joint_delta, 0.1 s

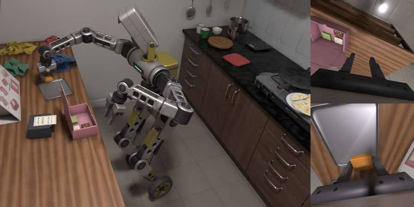R joints 105 53 -118 66 -84 80 -82, 523 -456 73, 1 -15 -99, 100 6 0, 56. L joints 110 68 -90 123 -86 82 -126, 417 234 206, 36 -15 -92, 7 99 -14, 44. Torso joints 356. Base. Camera 875 1224 1141, -48 -64 -60, -84 54 8

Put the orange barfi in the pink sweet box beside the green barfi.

R554504482609500512517498 L500499500499501501500500 B500500500
